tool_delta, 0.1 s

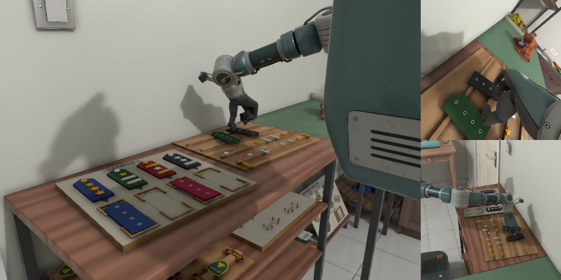R 97 283 1027, 0 100 -1, 64 1 77, 31, tips 16 15 108, 16 79 109, 6 44 74, -10 40 66, -22 39 59. Base. Camera 1175, 0 30 95, 100 1 0

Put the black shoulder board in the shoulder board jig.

R507526503500501500501t500500501i500500500m500500500r500500500l500500500 B500500500
